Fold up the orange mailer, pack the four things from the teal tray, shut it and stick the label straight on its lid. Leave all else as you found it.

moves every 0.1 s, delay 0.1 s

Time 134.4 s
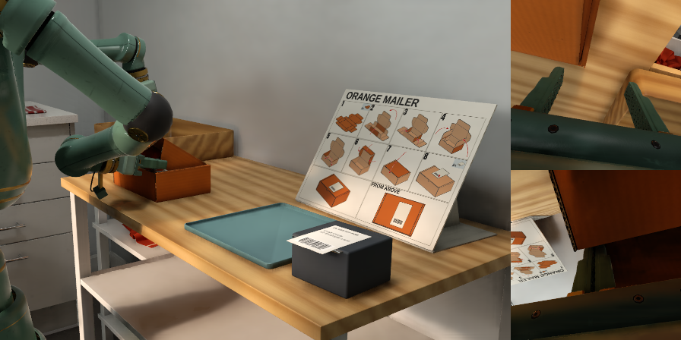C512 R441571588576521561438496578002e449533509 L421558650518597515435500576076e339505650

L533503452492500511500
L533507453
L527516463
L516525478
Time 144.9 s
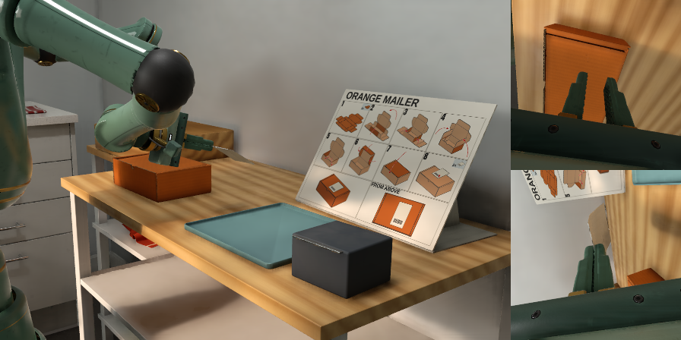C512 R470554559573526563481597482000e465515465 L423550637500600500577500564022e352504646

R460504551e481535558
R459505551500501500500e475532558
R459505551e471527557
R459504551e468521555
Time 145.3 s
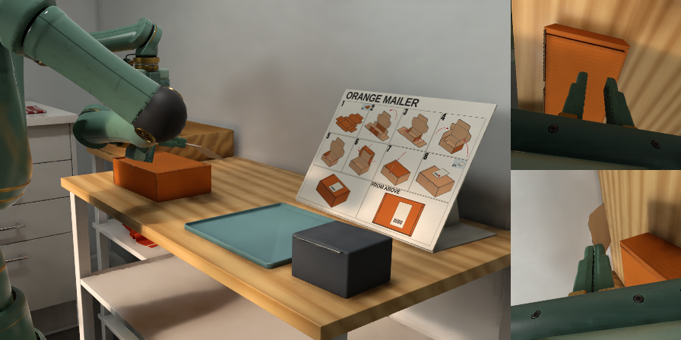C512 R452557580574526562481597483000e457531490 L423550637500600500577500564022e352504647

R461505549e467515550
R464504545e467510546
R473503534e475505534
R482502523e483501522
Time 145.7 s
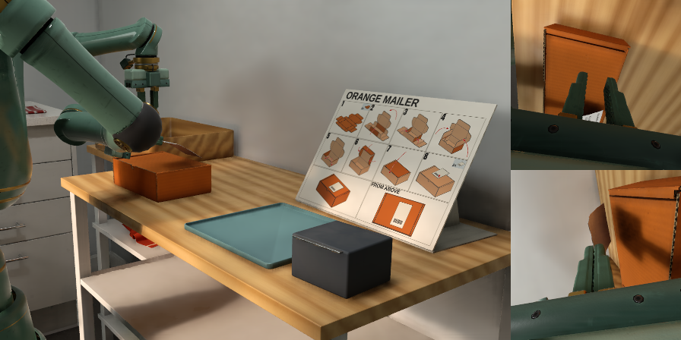C512 R435559601574526562481597483000e442538512 L423550637500600500577500564022e352504647

R491501511
hold
hold
hold
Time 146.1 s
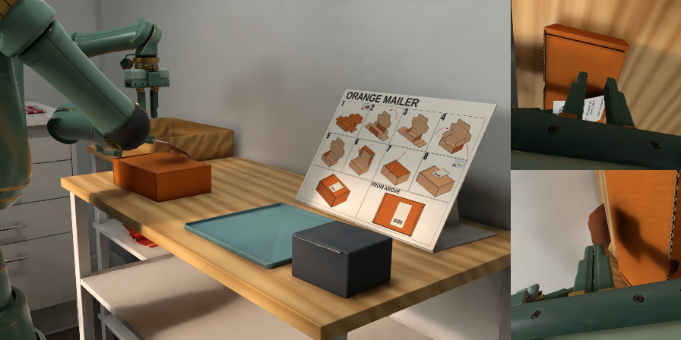C512 R430559607574526562480597483000e437538518 L423550637500600500577500564022e352504646

hold
hold
R500500499
hold
hold
R500500500
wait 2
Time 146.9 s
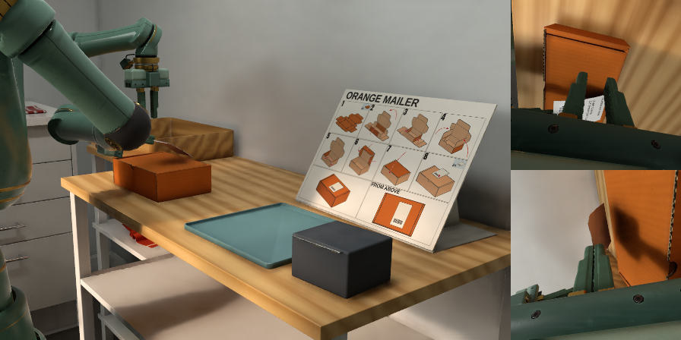C512 R430559607574526562480597483000e437538517 L423550637500600500577500564022e352504647

R498507499501500500500 L512508487
R497515498 L524517475
R497518497 L530521469
R497517497 L530520470500499500500
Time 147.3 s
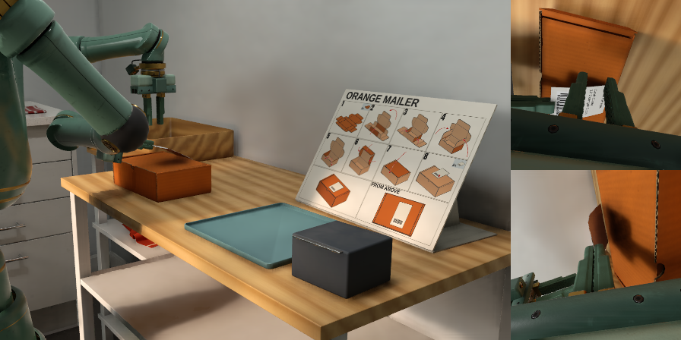C512 R430564606574526562480597484000e436539517 L430555631500600500577500564022e357506643

R497515497500499500500 L528523471
R498514498 L526527473
R499513498 L519533480
R498512499e498501502 L512536488501499499500
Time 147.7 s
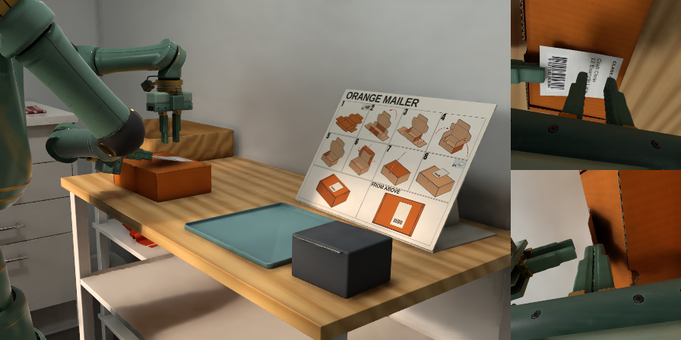C512 R429570605574525563481597484000e434541516 L442565619499600500577501564022e370511633

R498507500e499499502 L505530495
R499502500500500500512e500499501 L501521498
L500510500
hold
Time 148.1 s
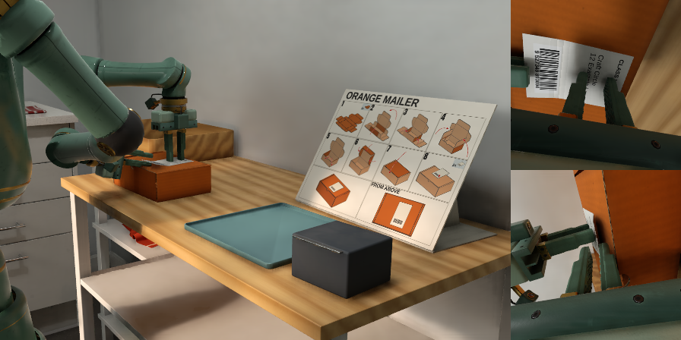C512 R429572605574525563481597484011e434541517 L444575618500600501576499565022e372516627

hold
R498503498
R493501494
R488498489
R491493480
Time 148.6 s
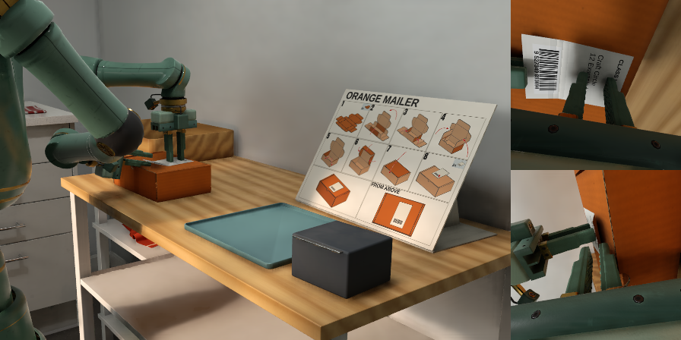C512 R428572605574524563482597484011e434541516 L444575618501600501576499565022e372516627

R502487473499500501505 L499505499
R519487465500497500500e531493467 L496498497
R532488459500493500513e546480457 L492490494
R538486456500490500500e552467451 L487488490
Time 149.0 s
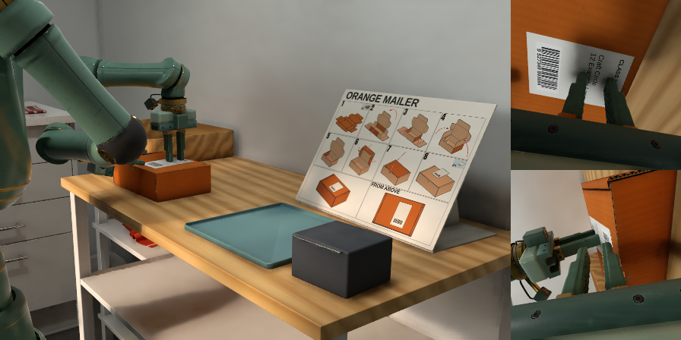C512 R429568594572526564481597483017e440542507 L443575617500600501576499565022e372516628

R539483456500488500507e551456448 L482493485
R539481459500488500500e546447447 L479500483
R540479462500488500508e537441446 L480503484
R540477462500488500500e528438443 L485511489
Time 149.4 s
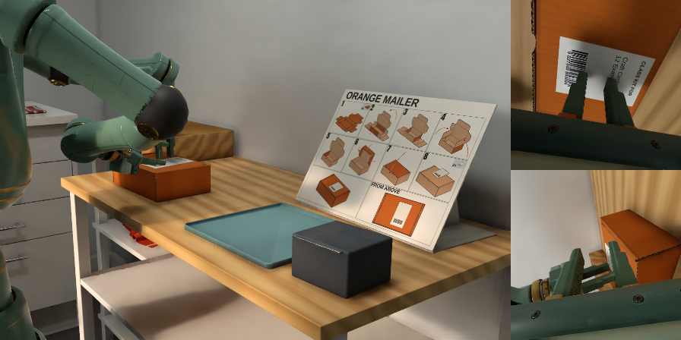C512 R445561576561526575484597480032e461525486 L437572612501600501576499565022e367517632

R537478463500488500500e516442442 L491517493
R523487476500492500500e506463462 L496514496
R509495491 L498504498
L497485501
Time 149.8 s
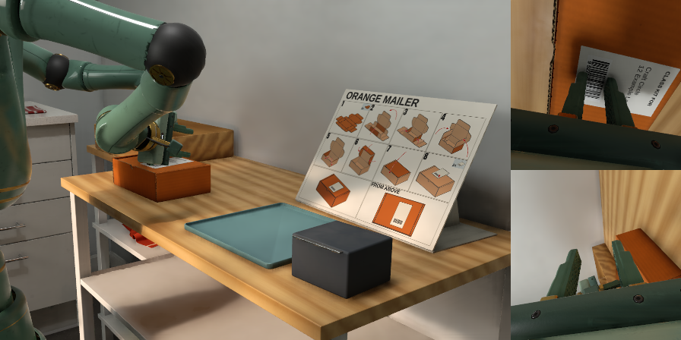C512 R459554563548525584487597478040e469503465 L433576609501600502576498565023e364519632

L494463505499501501516
L489451514
L482455524499500501528
L476463534e476478525
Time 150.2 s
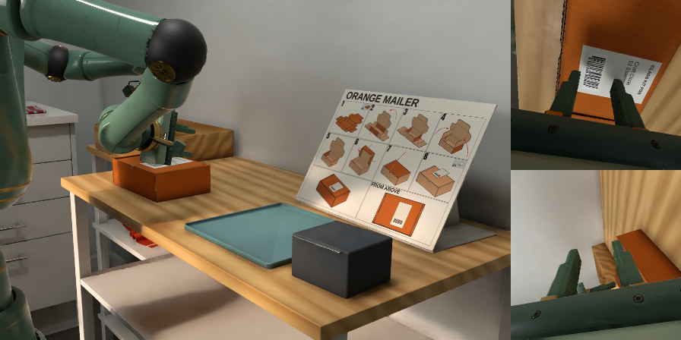C512 R460554563548526584487597478040e469503464 L431564611501600501576499565039e363512637

L473470540500500501521e470483524
L471473542
L473475539
L482483525
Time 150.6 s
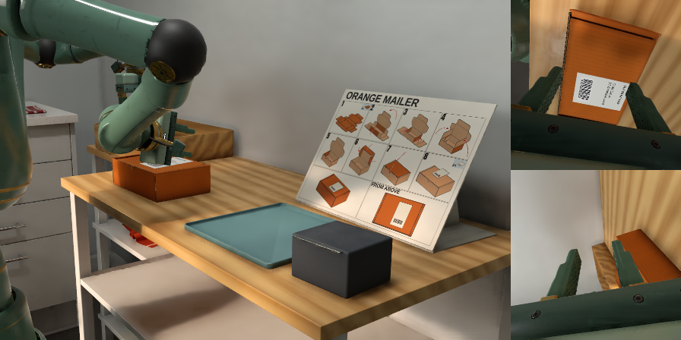C512 R460554563548526584487597478040e469503464 L419550626500600500576499565080e351504647

hold
hold
hold
hold
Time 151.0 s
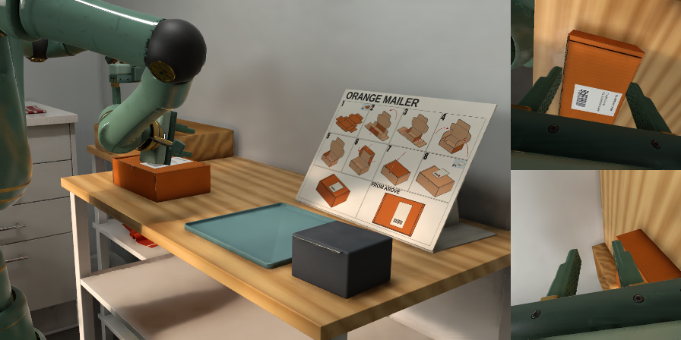C512 R460554563548526584487597478040e469503464 L415546632500600500576500565080e346501650

hold
L499499501
R500500501
hold
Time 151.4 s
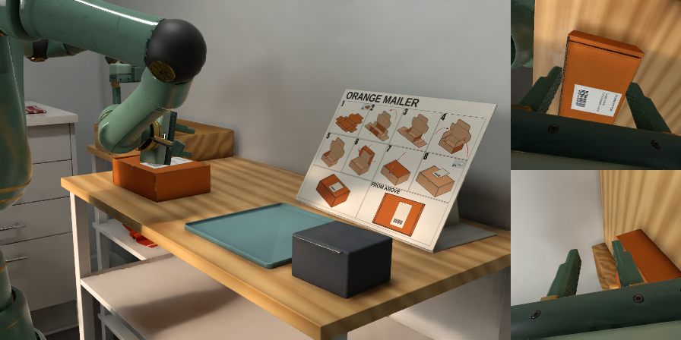C512 R460554563548526584487597478040e469503465 L415546632500600500576500565080e346501650

R499499500
hold
hold
hold
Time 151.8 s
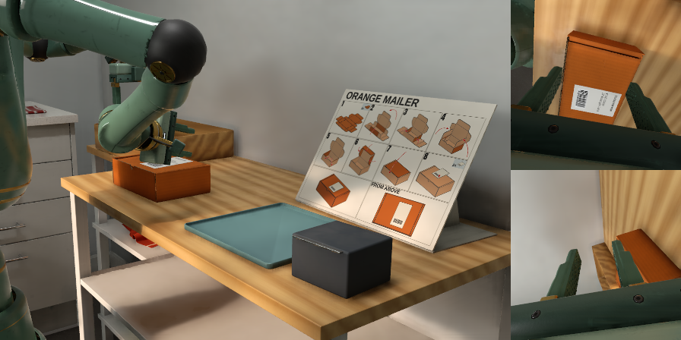C512 R460553563548526584487597478040e469503465 L415546632500600500576500565080e345501650

R500500500
hold
hold
hold
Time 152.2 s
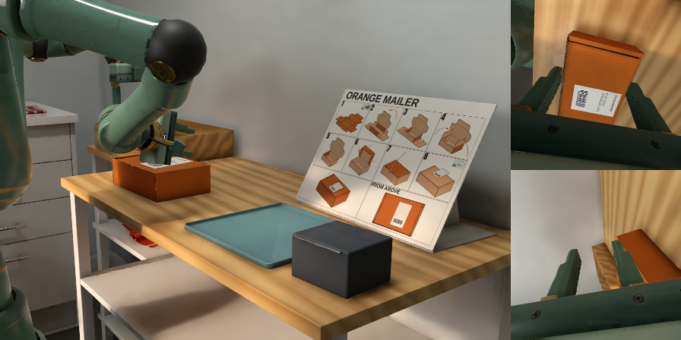C512 R460554563548526584487597478040e469503465 L415546632500600500576500565080e345501650

hold
hold
hold
hold
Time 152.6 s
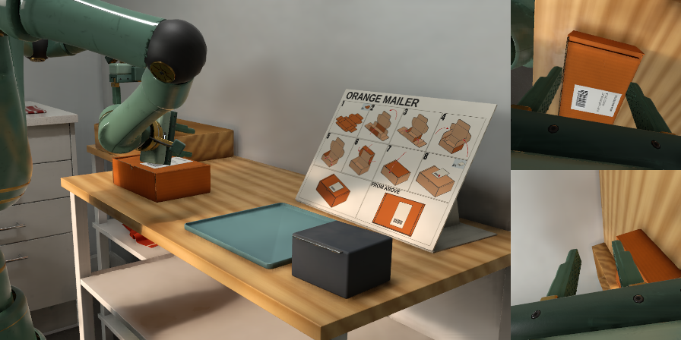C512 R460554563548526584487597478040e469503465 L415546632500600500576500565080e345501650

done
